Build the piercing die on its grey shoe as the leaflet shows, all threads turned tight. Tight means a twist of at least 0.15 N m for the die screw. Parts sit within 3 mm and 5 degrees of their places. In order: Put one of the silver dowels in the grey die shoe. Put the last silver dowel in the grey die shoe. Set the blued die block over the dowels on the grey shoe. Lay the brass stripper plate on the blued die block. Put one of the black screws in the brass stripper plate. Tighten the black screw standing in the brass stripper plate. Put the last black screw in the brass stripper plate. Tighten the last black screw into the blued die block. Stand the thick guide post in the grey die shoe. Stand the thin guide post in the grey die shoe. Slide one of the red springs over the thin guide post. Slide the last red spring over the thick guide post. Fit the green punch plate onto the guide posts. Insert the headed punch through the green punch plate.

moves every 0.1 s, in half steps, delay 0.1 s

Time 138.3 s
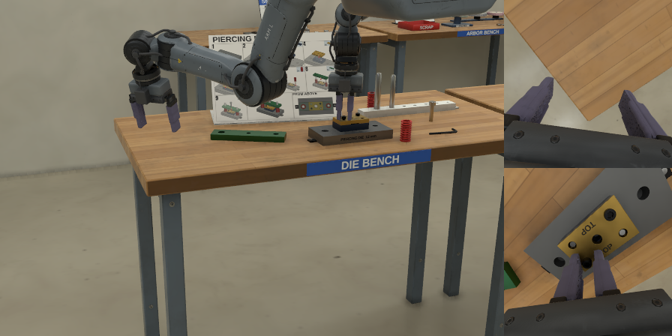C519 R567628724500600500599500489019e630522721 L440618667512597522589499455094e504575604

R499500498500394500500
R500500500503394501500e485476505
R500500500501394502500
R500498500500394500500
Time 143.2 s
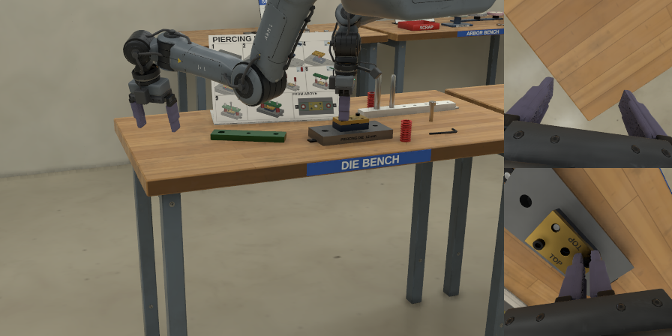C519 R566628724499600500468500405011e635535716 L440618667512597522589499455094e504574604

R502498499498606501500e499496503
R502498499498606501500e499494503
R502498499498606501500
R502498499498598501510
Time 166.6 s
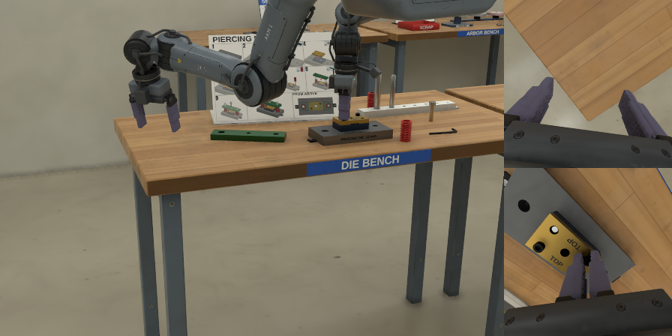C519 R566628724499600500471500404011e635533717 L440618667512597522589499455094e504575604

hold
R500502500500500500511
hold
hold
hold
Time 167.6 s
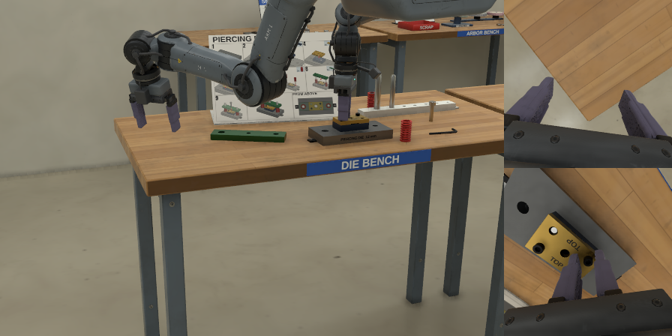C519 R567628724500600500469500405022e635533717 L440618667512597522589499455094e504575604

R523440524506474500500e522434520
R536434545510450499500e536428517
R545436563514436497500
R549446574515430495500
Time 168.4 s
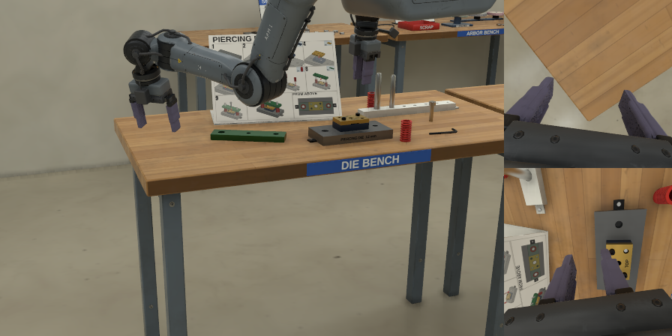C519 R583604749499598518549517414037e650513720 L440618667512597522589499455094e504575604

R547470589517428482500
R546474592518428479500
R547478594518428479500
R548484591518430477500
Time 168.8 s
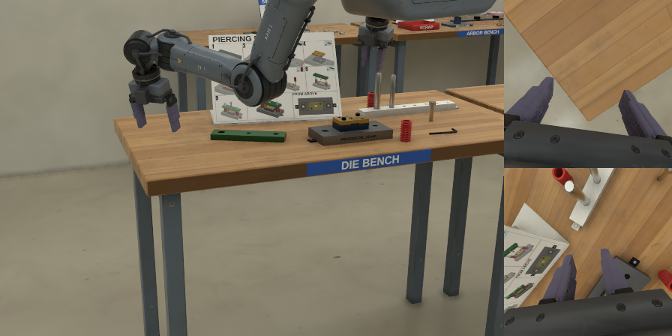C519 R593598769498595530588516455037e657508718 L440618667512597522589499455094e504575604

R544496586517434475500
R535508579516442478500
R524520557510462486500
R512524534506482492500
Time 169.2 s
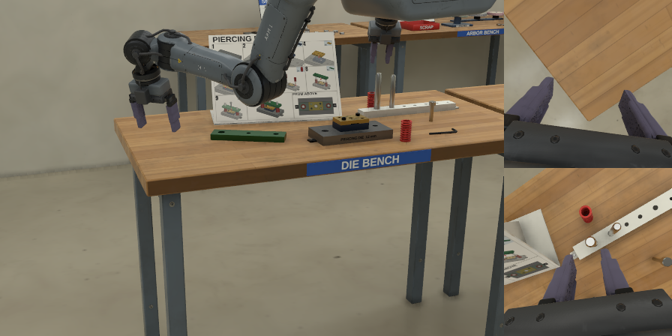C519 R602598787498591540600502500037e659507717 L440618667512597522589499455094e504575604

R503518514
R499506503502498499500
hold
hold
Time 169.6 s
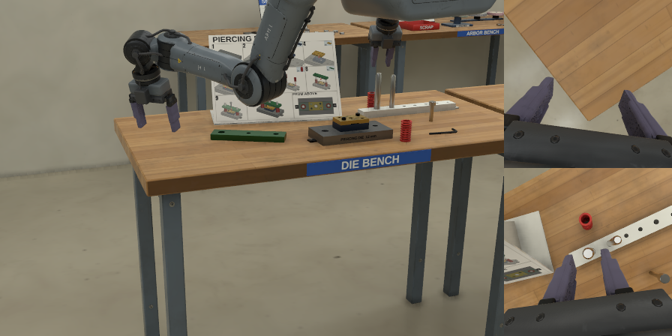C519 R603600790498591542600500505037e658508718 L440618667512597522589499455094e504575604

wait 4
R498500501
hold
hold
hold
R500518506
R500538513
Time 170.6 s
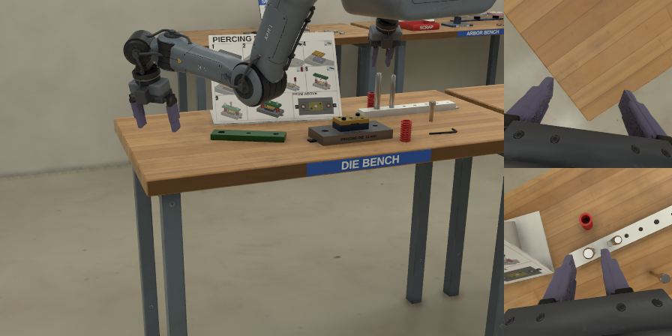C519 R603600790498591542600500505037e658508718 L440618667512597522589499455094e504575604

R500548513
R500546513
R499540511
R499528509
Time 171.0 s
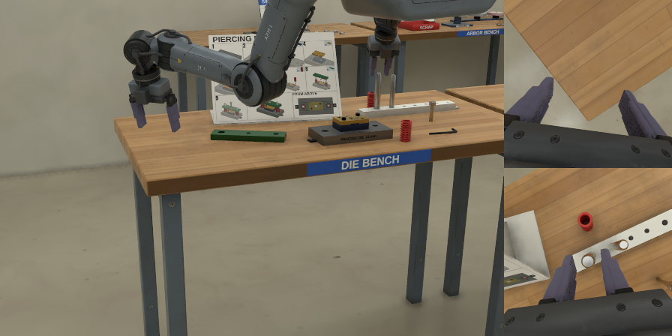C519 R603610793498591542600500505037e653513719 L440618667512597522589499455094e504575604

R499514504
R501504502
hold
R500500500500500500463
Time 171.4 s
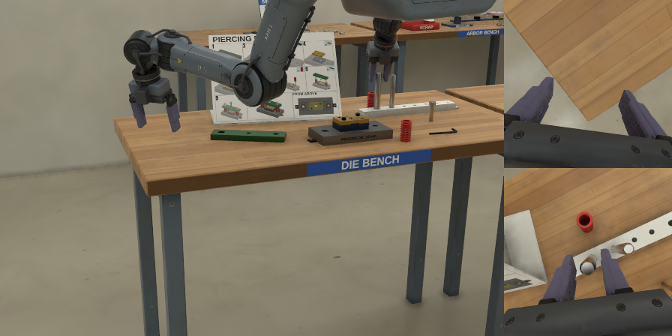C519 R603614794498591542600500505037e651515719 L440618667512597522589499455094e504575604

hold
hold
hold
hold
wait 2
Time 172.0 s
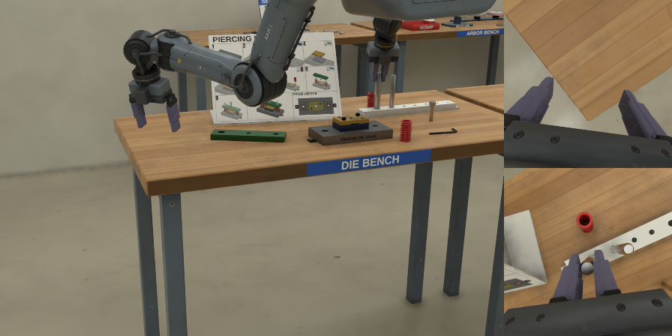C519 R603614794498591542600500505019e651515719 L440618667512597522589499455094e504575604

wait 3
R500488500
R500476500
R501468502
R500466500e507478502
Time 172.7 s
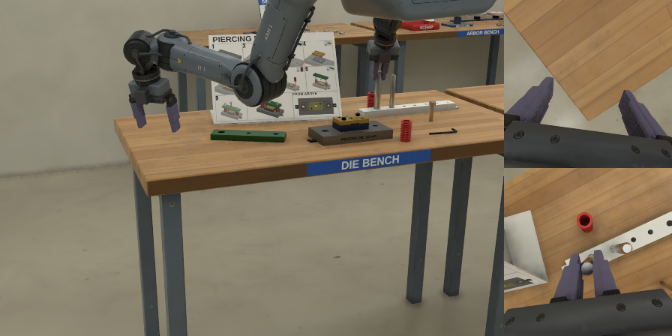C519 R603612794498591542600500505019e652514719 L440618666512597521589499455094e504575604

R496462495501498502500
R489454487501496502500
R471450465500488500500
R455450443500480500500
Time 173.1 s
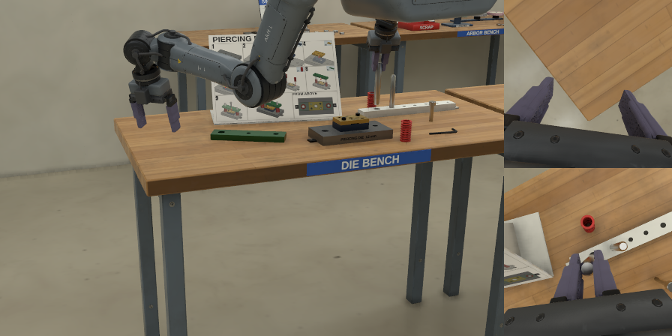C519 R602603793496591542600501507019e655509719 L440618666512597521589499455094e504575604

R444456428500474500500
R440462423500474500500
R436468418500474500500
R436474416498472501500
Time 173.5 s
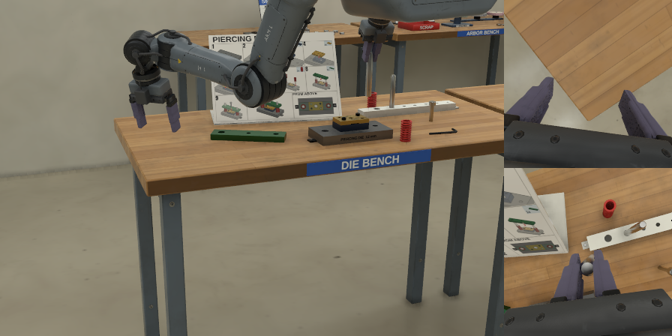C519 R591594778490591541597500524019e660505717 L440618666512597522589499455094e504575604

R435480414498472501500e492490503
R434484413500474500500e483490506
R433488415500474500500e478494510
R435494414500474500500e472496512
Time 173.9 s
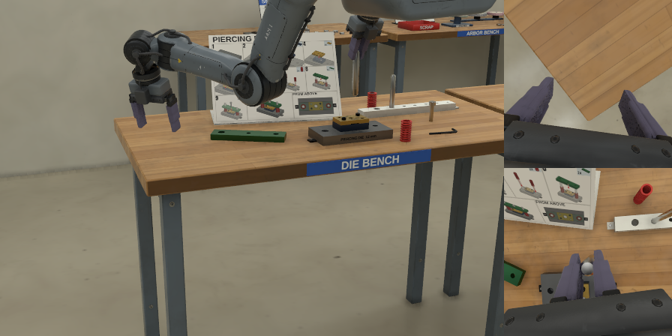C519 R576589759481591538590500544019e658503718 L440618667512597522589499455094e504574604

R434498413500472500500
R435506414498472501500
R436520416498474501500
R439532421500474500500
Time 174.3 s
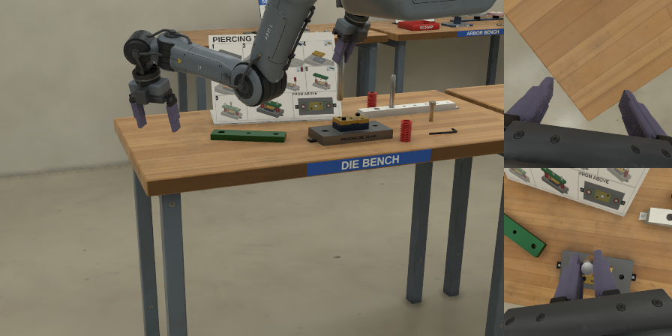C519 R562589739474591533579500561019e651504720 L440618667512597521589499455094e504575604

R455548437500478500500
R471558457500484500500
R487554479500490500500e481522500
R496540495
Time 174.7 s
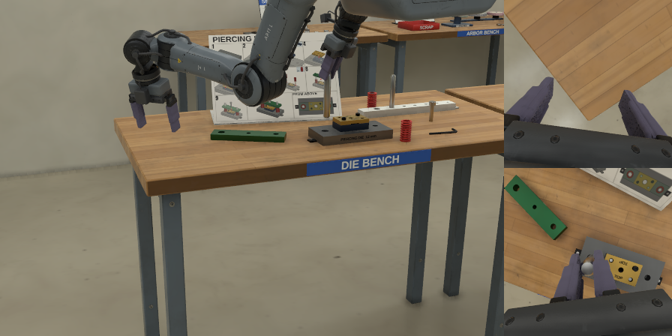C519 R552600725469591528568500573019e642510722 L440618666512597521589499455094e504575604

R501520502
hold
hold
hold
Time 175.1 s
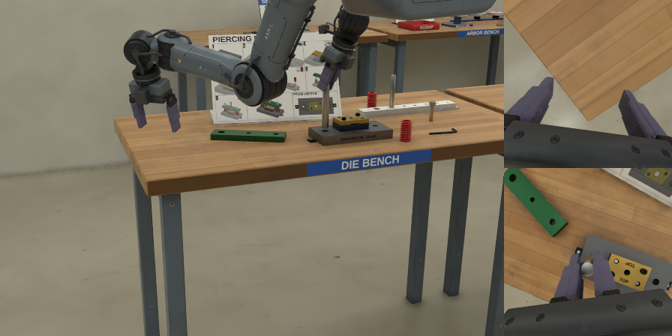C519 R551605724469591528567500575019e640512722 L440618666512597522589499455094e504574604

hold
hold
R501496502
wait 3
R500506500
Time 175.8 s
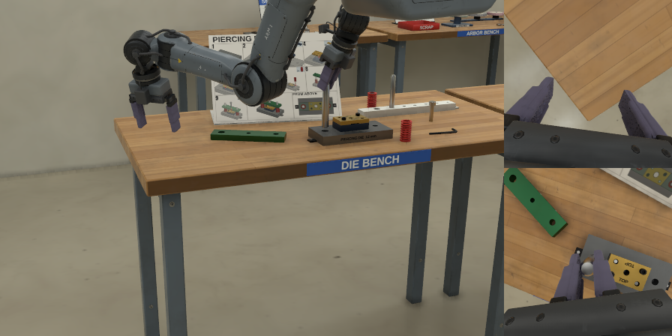C519 R551605725469591528567500575019e641512722 L440618667512597522589499455094e504574604

R502514499
R503516497
R503516497
R503518497499500498500
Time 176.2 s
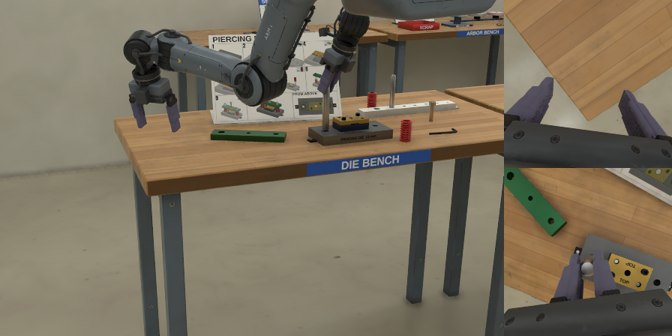C519 R552608724469591528567500575019e641513721 L440618667512597522589499455094e504574604

R504522494497500497500
R508530491
R511538490497500497500
R511546490
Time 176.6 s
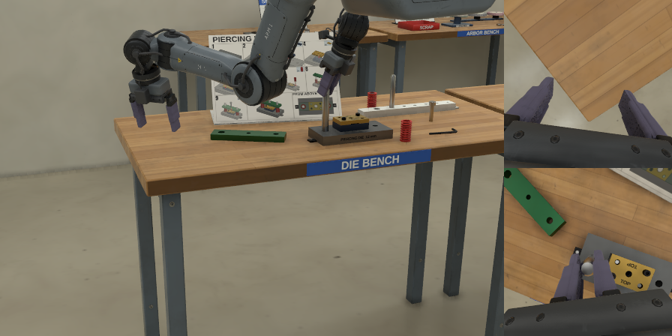C519 R552610725469591528567500575019e640514721 L440618667512597522589499455094e504574604

R511554490
R513554487
R513550487
R514548487
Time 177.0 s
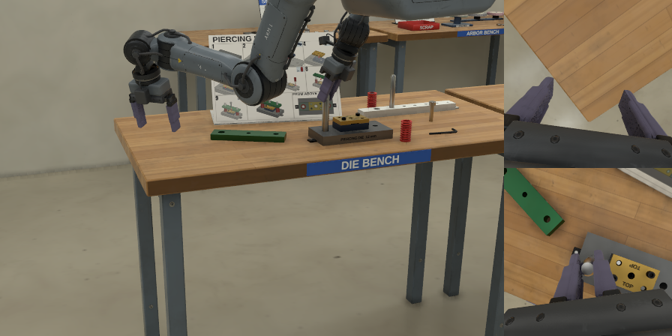C519 R552613725468590528567500574019e640517721 L440618667512597522589499455094e504574604

R514544487
R511532490
R508520493
R505510496497500497500
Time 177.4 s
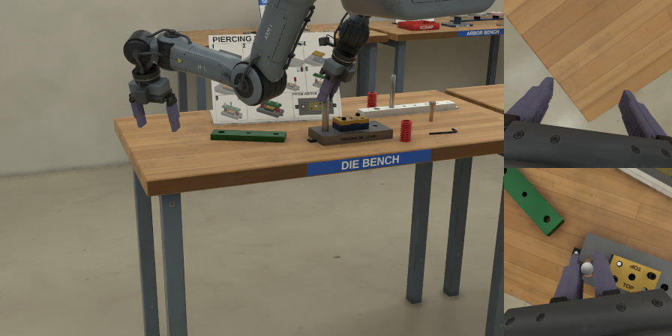C519 R551614725468590528566500575019e640517721 L440618667512597522589499455094e504574604

R502500499497500499500
R502498499
hold
hold
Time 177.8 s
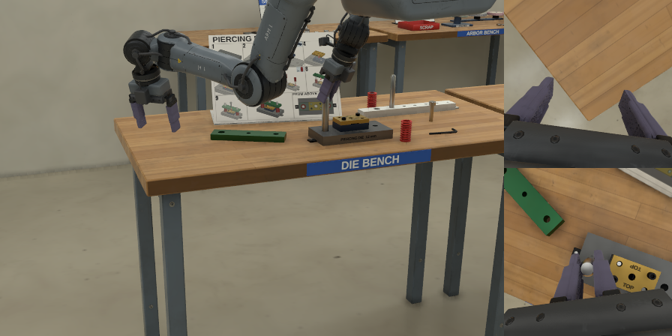C519 R551614725468590528566500575019e640517721 L440618666512597522589499455094e504575604

R502500499497500499515
hold
hold
hold
R500500500
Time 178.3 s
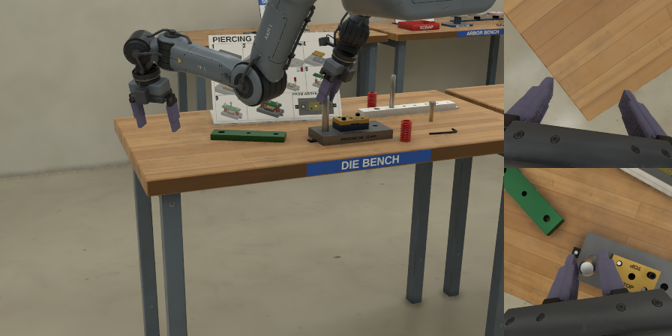C519 R552614725468591528566500575034e640517721 L440618667512597522589499455094e504574604

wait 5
R500502500
hold
hold
hold
R506482494
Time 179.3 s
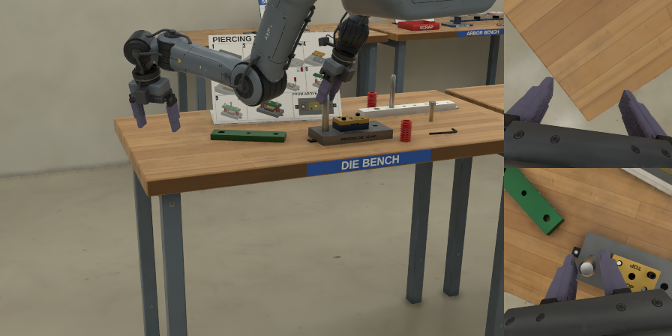C519 R552614725468591527566501575034e640517721 L440618667512597522589499455094e504574604

R511460490
R521442493502502499500e520466502
R530434500500506500500
R547442526500512500500
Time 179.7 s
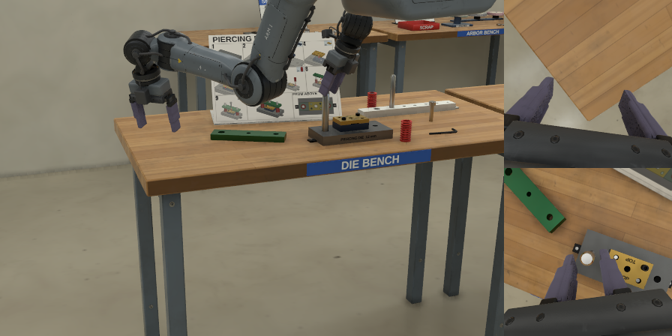C519 R554606723469591528567500574034e643513721 L440618667512597522589499455094e504575604

R565454554500520500500
R573468570500524500500
R573478577500526500500
R572486581499526498500
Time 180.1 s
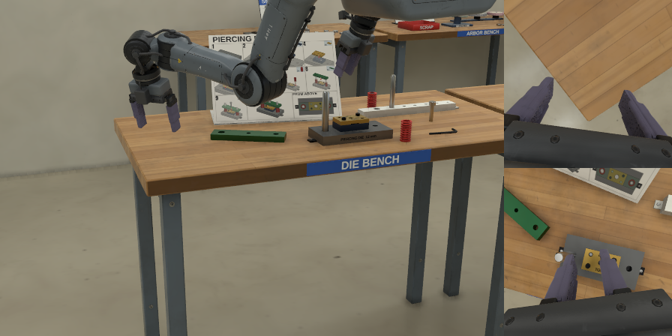C519 R567596733472591532576501565034e656507718 L440618667512597522589499455094e504575604

R572490581499526498500e544484485
R570492582500526500500
R570496582500526500500
R570500582500526500500
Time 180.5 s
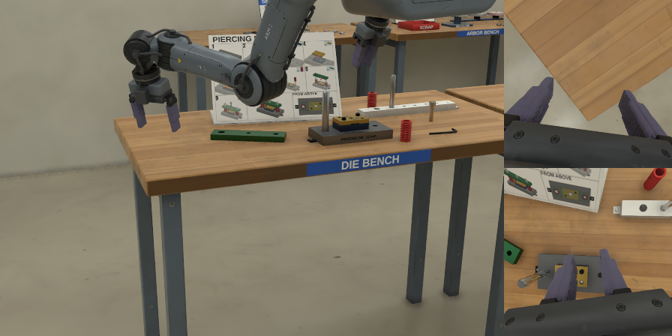C519 R583593751480591536588500548034e666504715 L440618667512597522589499455094e504574604

R571502584502526499500
R568504582502526499500
R568508582500526500500
R566512583500524500500e495496504
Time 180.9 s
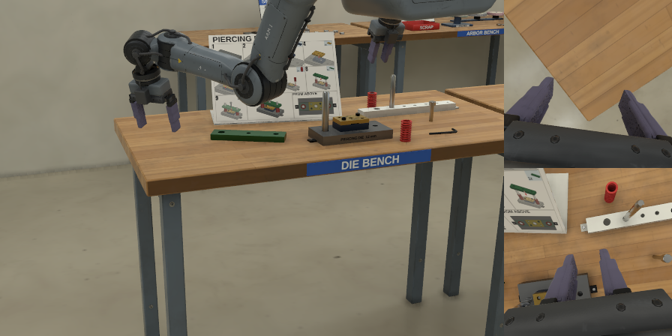C519 R598593770487591540595500530034e670505712 L440618667512597522589499455094e504574604

R564518582500524500500
R556524576502524499500
R547530564502520499500
R530530545500512500500
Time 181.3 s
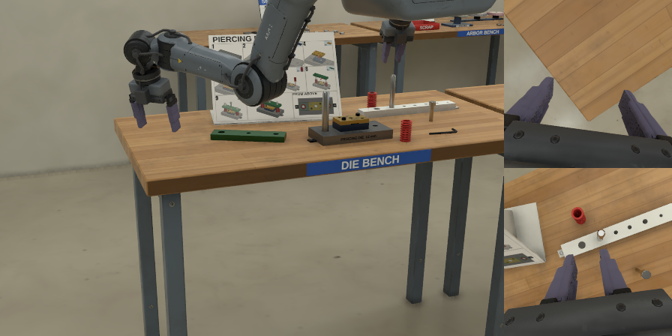C519 R612597788495591541599501511034e667505714 L440618667512597522589499455094e504574604

R516526528500506500500
R506516511
hold
R500500500
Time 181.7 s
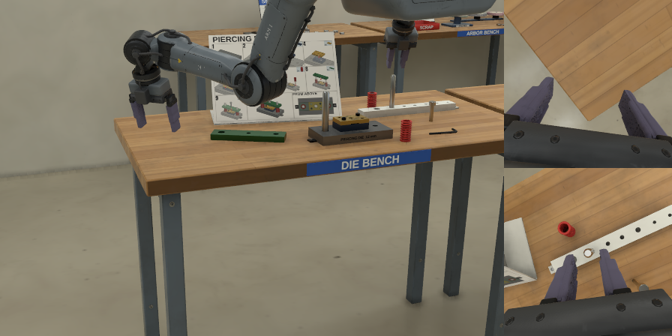C519 R616603795497591541600501505034e663508715 L440618667512597522589499455094e504574604

hold
R500504500
R500520506502500499500
R498538513
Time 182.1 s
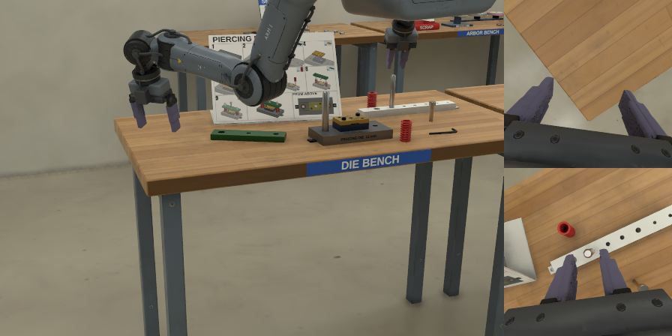C519 R616604795497591542600501505034e663508715 L440618667512597522589499455094e504574604

R497546516502500499500
R499546515
R499540511
R499530509
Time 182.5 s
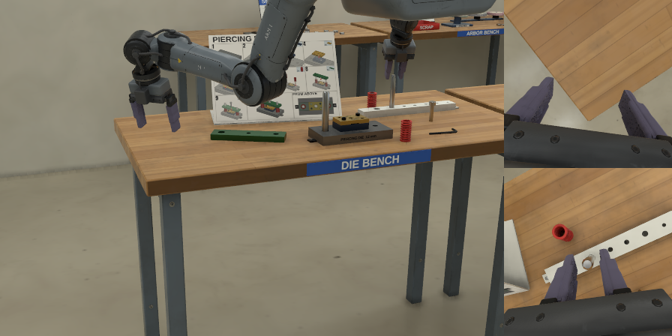C519 R616614798498590543600500505034e658513717 L440618667512597522589499455094e504574604

R500516506
hold
R500498500
R500498500500500500466
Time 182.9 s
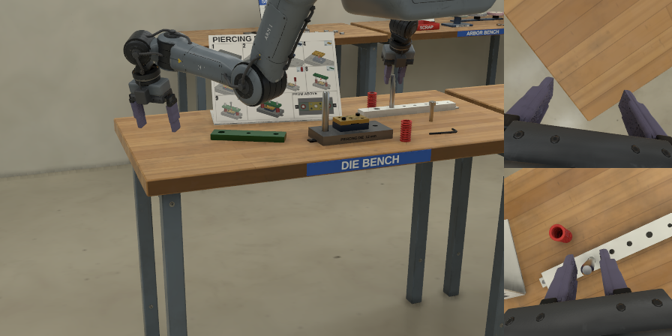C519 R616617799498590543600500505034e656515718 L440618667512597522589499455094e504574604

hold
hold
hold
hold
hold
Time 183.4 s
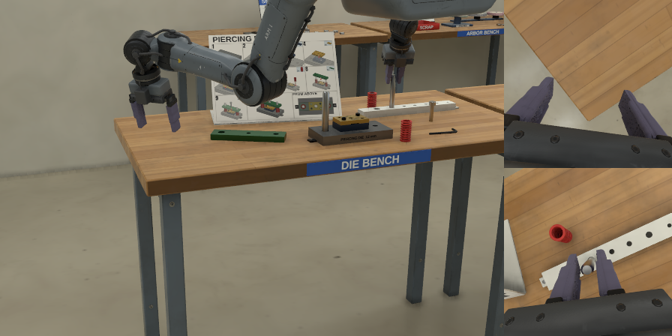C519 R616616799498590543600500505018e656515718 L440618667512597522589499455094e504574604

hold
hold
R500488500
R500476500
R501468502
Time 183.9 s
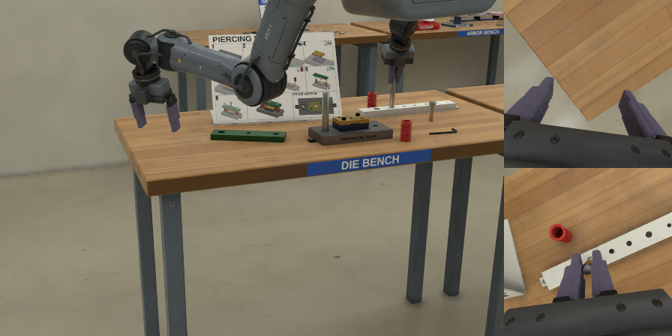C519 R616616799498590543600500505015e656515717 L440618666512597522589499455094e504574604

R497468499
R497464492
R492458484500496500500
R482454460500488500500
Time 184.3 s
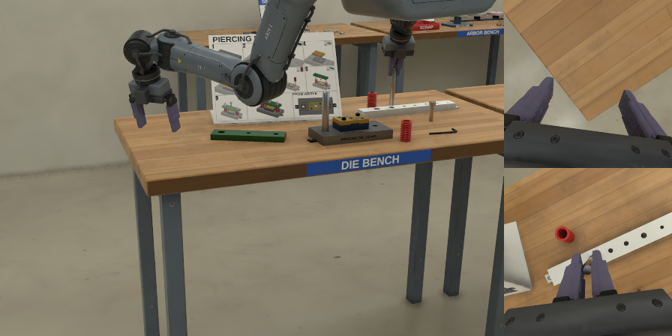C519 R616608798498590543600500505015e659511717 L440618667512597522589499455094e504574604

R469454434500482500500
R462464414500478500500e545478478
R460474406498476501500e542480479 Le500502500
R456482403498476501500
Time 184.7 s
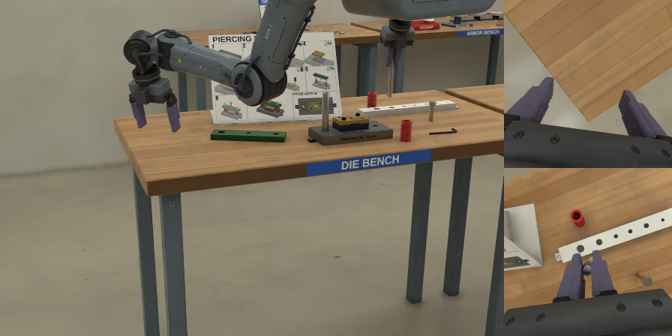C519 R610599785493590542598499518015e669506713 L440618666513597522589498455094e504574604

R458488400500476500500
R458494400500474500500
R458502400498474501500
R456510401498476501500
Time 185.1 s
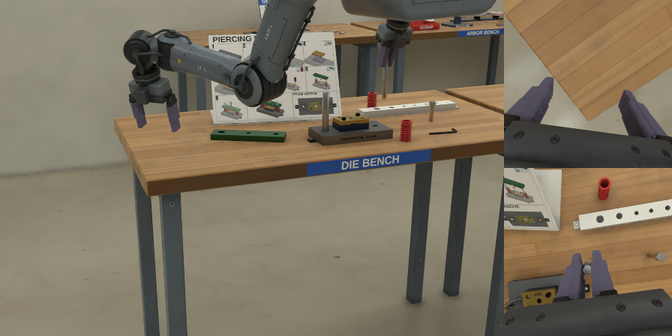C519 R601596763485590540593499536015e675505709 L440618666512597522589499455094e504575604

R459518404500478500500
R464532419500480500500
R475544439498484501500e487512506
R486544467500490500500e485510507
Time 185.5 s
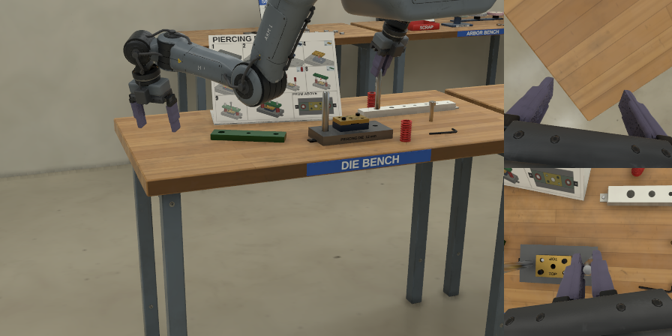C519 R592601743478590537586499551015e676507709 L440618666512597521589499455094e504575604

R494536489
R500522500
hold
hold
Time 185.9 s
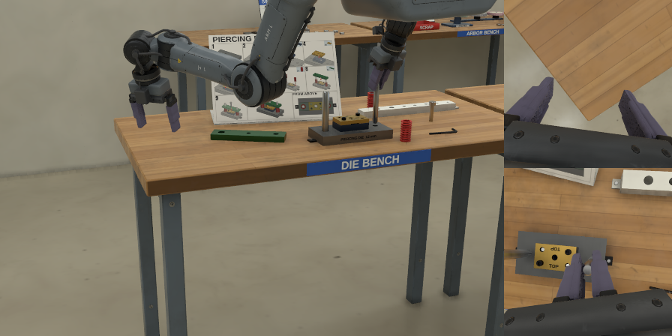C519 R590609738477590536584499555015e673509710 L440618667512597522589499455094e504575604

hold
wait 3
R498498501
hold
hold
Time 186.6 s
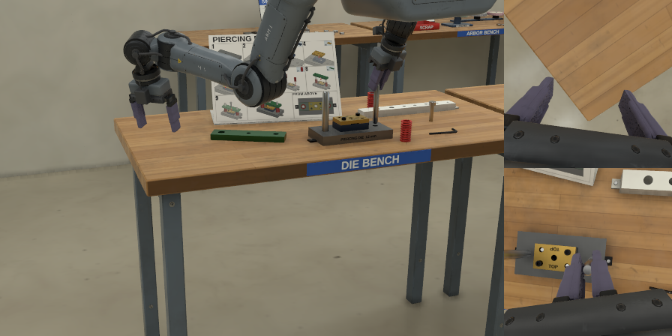C519 R590609738477590536584499555015e673509710 L440618667512597522589499455094e504575604

hold
R502506499498500501500
R504514499
R505520496
R506522494
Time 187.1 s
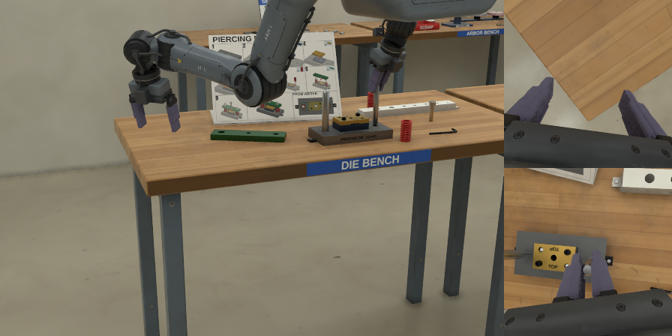C519 R591610738477591535584500555015e673510710 L440618667512597522589499455094e504575604

R506524494497500499500
R509534490497500497500
R509544489496500495500
R509552489
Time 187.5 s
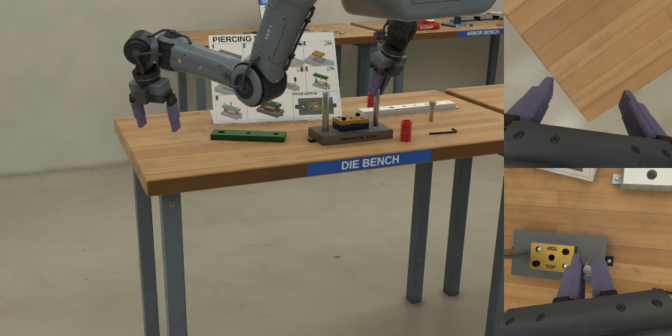C519 R591612738476590536584501555015e673511710 L440618667512597522589499455094e504575604

R511554488
R512552485
R501502496500500500500
L500502494
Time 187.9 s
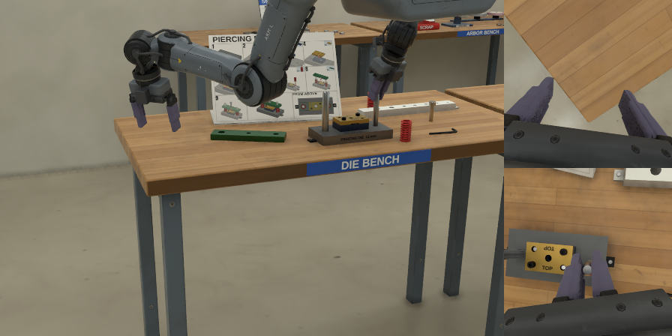C519 R591616738476590536583500555016e672513710 L440618667512597522589499455094e504575604

R499498498
R499498498
hold
R499498498497500499515
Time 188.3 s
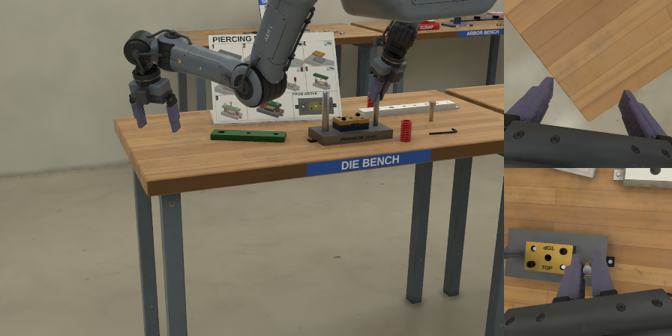C519 R591616738476590537584500555015e672513710 L440618667512597522589499455094e504575604

hold
hold
R499498498498500501500
hold
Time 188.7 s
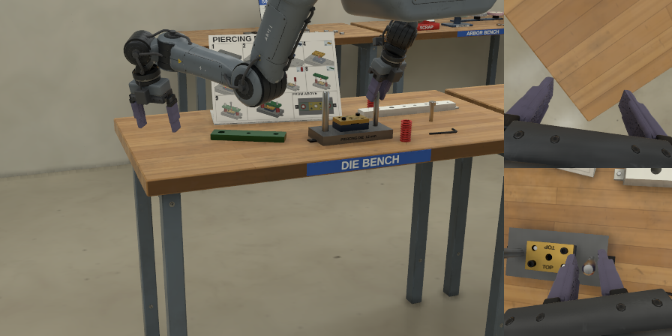C519 R590616737476590536584500555030e672513710 L440618667512597522589499455094e504575604

hold
hold
R504480494
R509458490
R516442499500502500500
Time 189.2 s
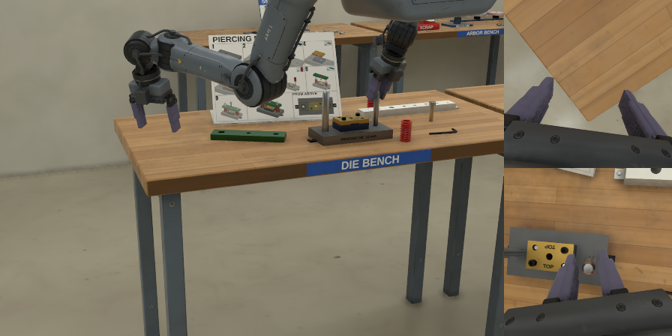C519 R591615737476590536584500555030e673512710 L440618667512597522589499455094e504575604

R520438516500504500518
R521452556503506501500
R523476592505508502500
R523496606506510504500
